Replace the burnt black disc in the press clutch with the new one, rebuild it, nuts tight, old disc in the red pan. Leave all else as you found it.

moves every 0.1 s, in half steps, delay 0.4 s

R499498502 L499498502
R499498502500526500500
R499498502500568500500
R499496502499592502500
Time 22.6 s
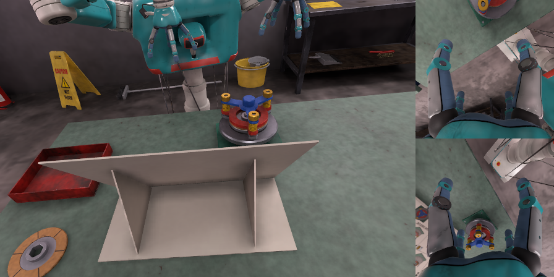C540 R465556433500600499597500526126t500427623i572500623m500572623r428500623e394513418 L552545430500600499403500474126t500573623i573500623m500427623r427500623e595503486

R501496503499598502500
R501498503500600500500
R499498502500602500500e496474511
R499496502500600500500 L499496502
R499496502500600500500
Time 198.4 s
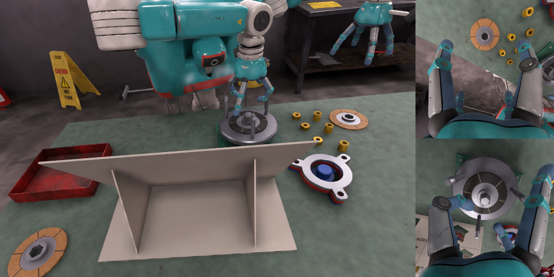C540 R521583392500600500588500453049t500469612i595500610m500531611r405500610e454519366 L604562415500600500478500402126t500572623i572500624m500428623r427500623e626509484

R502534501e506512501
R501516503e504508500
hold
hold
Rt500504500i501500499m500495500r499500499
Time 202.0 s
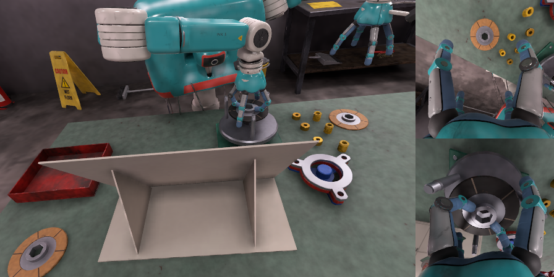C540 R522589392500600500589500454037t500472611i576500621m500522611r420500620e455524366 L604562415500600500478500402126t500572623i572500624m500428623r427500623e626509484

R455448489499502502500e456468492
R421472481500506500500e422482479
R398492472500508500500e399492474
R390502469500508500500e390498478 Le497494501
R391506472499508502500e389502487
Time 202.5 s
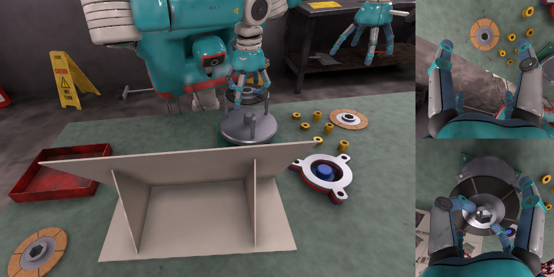C540 R519574391500600500589499454037t500472611i576500621m500522611r423500622e452516366 L604562415500600500478500402126t500572623i572500624m500428623r427500623e626509484

R393508473501508503500e385506494
R393512473502508501500e386510504
R393514473500510500500e384510515
R393516473500510500500e384510526
R393518476499510502500
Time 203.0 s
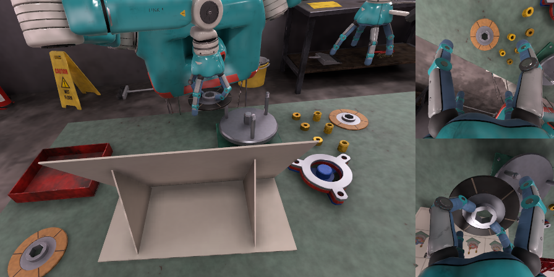C540 R491574383500600499585499447037t500472611i576500621m500522611r423500622e425513361 L604562415500600500478500402126t500572623i572500624m500428623r427500623e625509484

R394520479499510502500
R394520479500510500500
R394520479500512500500
R394520479502512501500
R394520479501510503500
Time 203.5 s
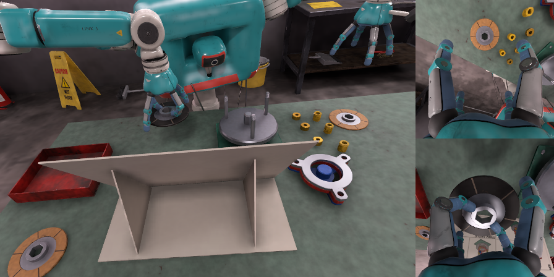C540 R461579376500600499580499440037t500472611i576500621m500522611r423500622e393516367 L604562415500600500478500402126t500572623i572500624m500428623r427500623e625509484

R394520479499510502500
R394520479500510500500
R394520479500510500500
R394520479500508500500
R392520477499508502500
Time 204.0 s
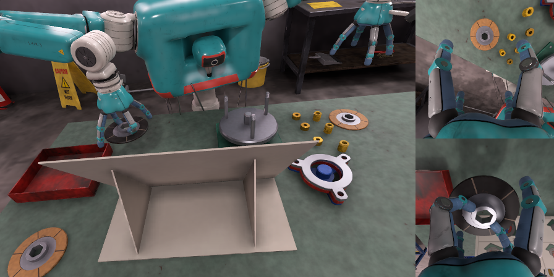C540 R432586370500600500573500432037t500472611i576500621m500522611r423500622e365519387 L604562415500600500478500402126t500572623i572500624m500428623r427500623e625509484

R394520479499508502500
R394522479500508500500
R406524481500506500500
R425526485499504502500
R451522492
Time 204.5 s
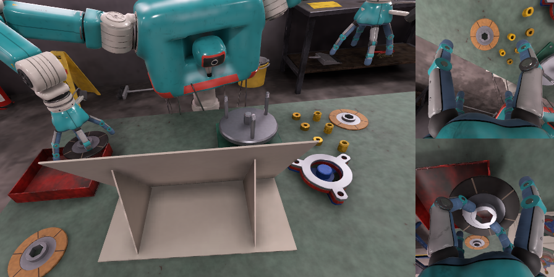C540 R402592364500600500567500426037t500472611i576500621m500522611r423500622e353516409 L604562415500600500478500402126t500572623i572500624m500428623r427500623e625509484

hold
R497498501
hold
hold
hold
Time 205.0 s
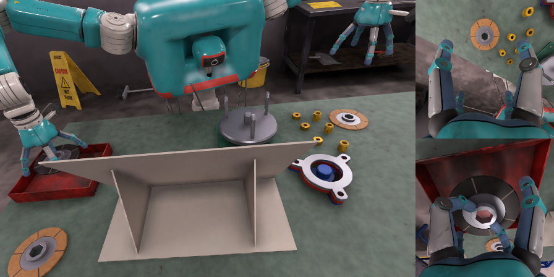C540 R382600360500600500564500423037t500472611i576500621m500522611r423500622e351514417 L604562415500600500478500402126t500572623i572500624m500428623r427500623e625509484

hold
R503496499
hold
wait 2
R498522503
R497548505501502498500
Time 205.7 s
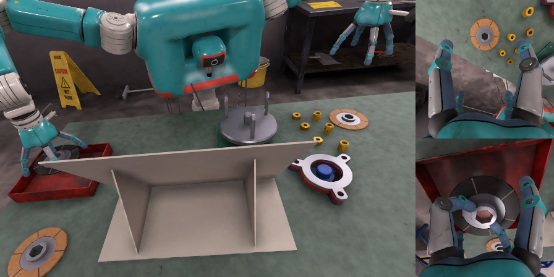C540 R383599360499600500564500423037t500472611i576500621m500522611r423500622e351514417 L604562415500600500478500402126t500572623i572500624m500428623r427500623e625509484

R497558505
R498558503
R501544503
R501528503
R499512502
hold
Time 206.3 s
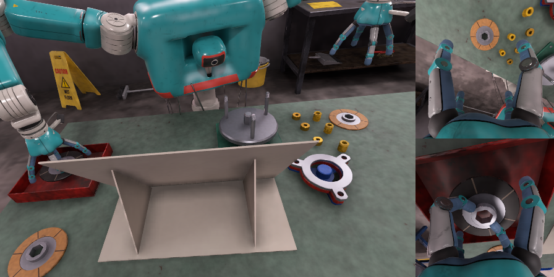C540 R382608360500600500564500423037t500472611i576500621m500522611r423500622e351516413 L604562415500600500478500402126t500572623i572500624m500428623r427500623e625509484

hold
R499504502
Rt500506497m500491496
R499506502t500502499m500497499r501500500
Rt500499500i500500501m500501500r501500500
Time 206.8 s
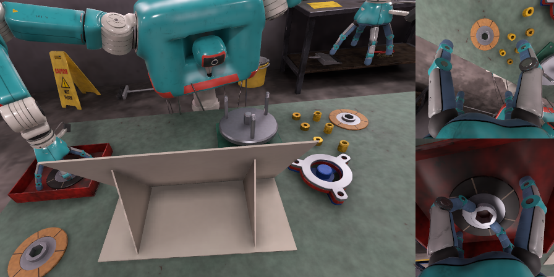C540 R382615360500600500564500423037t500472611i576500621m500522611r422500621e352518410 L604562415500600500478500402126t500572623i572500624m500428623r427500623e625509484

R499506502t500498500i499500500m500502500r500500501
Rt500497499i499500500m500503499r501500501
R499500502t500496501i500500499m500504499r500500501
R497492501t500496502i508500496m500507500r493500496
R497466501t500500501i514500493r490500494
R501436498i514500492r484500489
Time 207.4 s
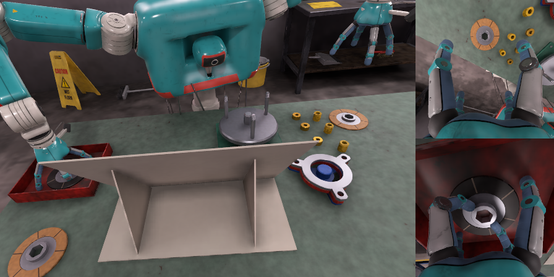C540 R383615360500600500564500423041t500470611i576500621m500524612r422500621e352518410 L604562416500600500478500402126t500572623i572500624m500428623r427500623e625509484

R506416483498502499500t500502499i512500492r489500492
R508414460500508500500i508500494
R510446425500514500500r496500496
R517484394500520500500i503500498
R518502380500524500500e536532400
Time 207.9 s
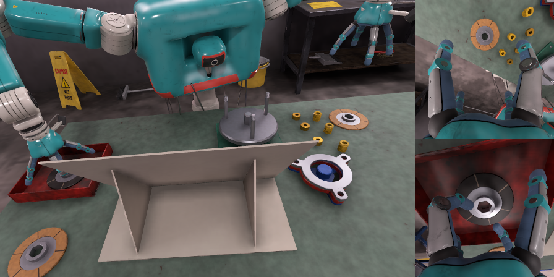C540 R383606359500600500563500423049t500468612i589500614m500531611r410500614e351516413 L604562415500600500478500402126t500572623i572500624m500428623r427500623e625509484

R518506380500526500500
R519506383499526502500r499500499
R518510385500528500500i502500498
R516510384498526499500
R515514393497520501500
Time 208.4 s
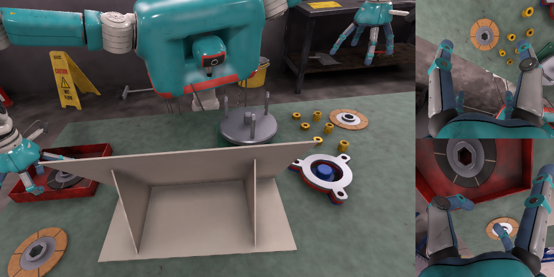C540 R386597334501600500549500413049t500468612i595500610m500531611r405500609e356520400 L604561415500600500478500402126t500572623i572500624m500428623r427500623e625509484

R512522418499514502500
R506528448499510502500
R501520475
hold
hold
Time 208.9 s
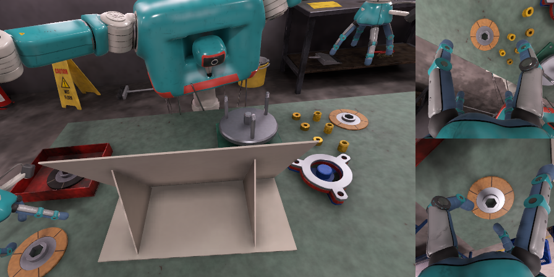C540 R391601304501600500529500404049t500468612i595500610m500531611r404500608e374531375 L604562415500600500478500402126t500572623i572500624m500428623r427500623e625509484

hold
hold
hold
R497496501
hold
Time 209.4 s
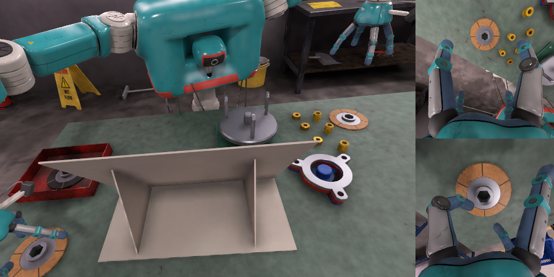C540 R392604299500600500526500403049t500468612i595500610m500531611r404500608e382536369 L604562415500600500478500402126t500572623i572500624m500428623r427500623e625509484

hold
hold
R506514513500518500500e492494505
R510530522499534502500
R509538520499530502500
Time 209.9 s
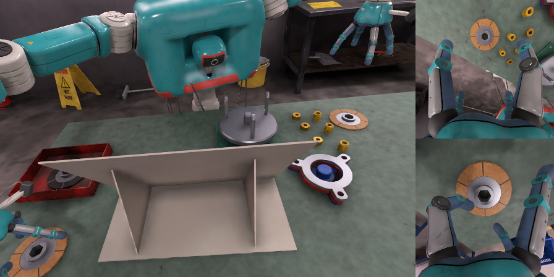C540 R391604298500600500526500403049t500468612i595500610m500531611r404500608e381536369 L604562415500600500478500402126t500572623i572500624m500428623r427500623e625509484

R506542513500520500500
R503538507501510498500
R501526503500504500500
R499512502
R499502502
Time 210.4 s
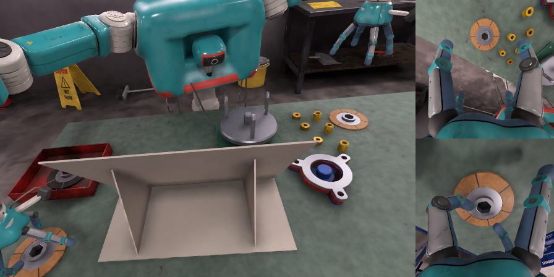C540 R393611302499600499507499400049t500468612i595500610m500531611r404500608e380536370 L604562415500600500478500402126t500572623i572500624m500428623r427500623e625508484

hold
Rm500500501
Rt500504500m500495500
Rt500505500
Rm500495500
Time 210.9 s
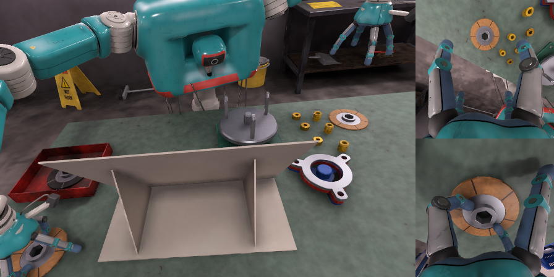C540 R394616302500600500503500400049t500469611i595500610m500531611r404500608e380539370 L604562415500600500478500402126t500572623i572500624m500428623r427500623e625508484

Rt500498501m500495500
Rm500495501
hold
Rt500503500i501500499m500499500
Rt500507498m500496498r501500501
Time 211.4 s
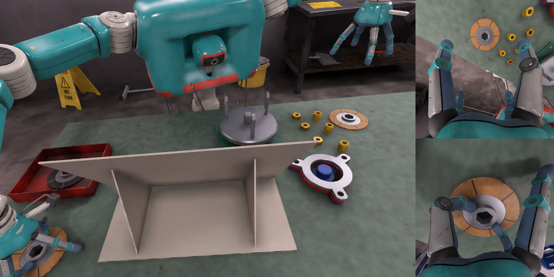C540 R394616302500600500503500400041t500472611i595500610m500527611r404500608e380539370 L604562415500600500478500402126t500572623i572500624m500428623r427500623e625508484

Rt500510496i497500502m500492495r503500503
Rt500509496i495500504m500490494r505500504
Ri494500505m500489495r505500504
Rt500508497i496500503r505500504
Ri497500502r505500504
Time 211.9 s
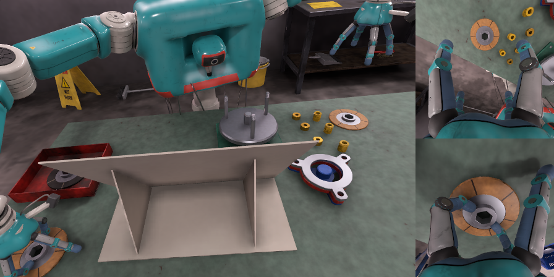C540 R394616302500600500503500400038t500473611i594500611m500524611r404500609e380539370 L604562415500600500478500402126t500572623i572500624m500428623r427500623e625508484

Rr506500504
hold
R500494500i497500502r506500504
R500472500500498500500r506500503
R500442504500496500500
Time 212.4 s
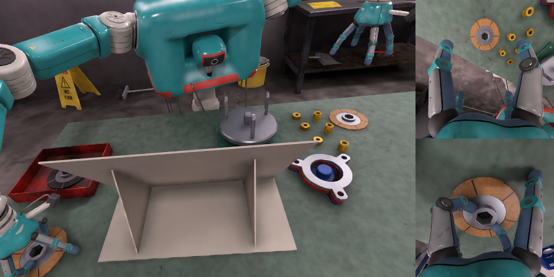C540 R393616302500600500503500400037t500474611i586500617m500524610r411500615e380539370 L604562415500600500478500402126t500572623i572500624m500428623r427500623e625508484

R502418527500494500500m500489494r506500503
R506414552500490500500
R508434580500488500500e444442555
R511462598500486500500r503500502
R514476609501486498500
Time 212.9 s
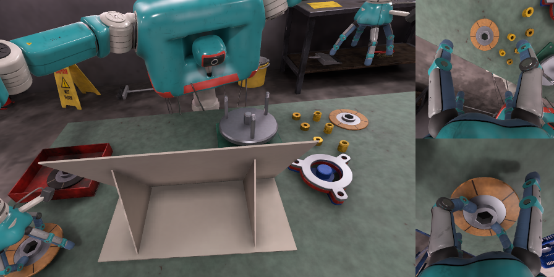C540 R394609303499600500506500400037t500474611i583500619m500524611r420500619e379536371 L604562415500600500478500402126t500572623i572500624m500428623r427500623e625508484

R516478610501484498500
R523480609501484498500
R531478607501482498500
R539478603502480501500
R543476600502480501500
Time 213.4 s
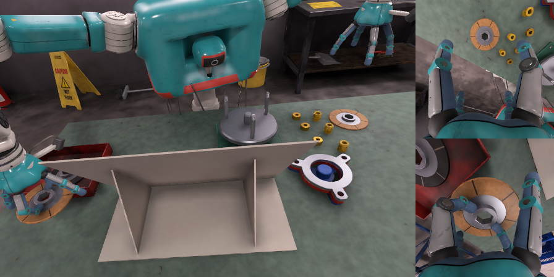C540 R397596327499600499518499402037t500474611i583500619m500524611r424500622e364523386 L604562415500600500478500402126t500572623i572500624m500428623r427500623e625509484

R550476595501480498500
R558476590501480498500
R569476583503480499500
R575476570503480499500
R553482544500486500500
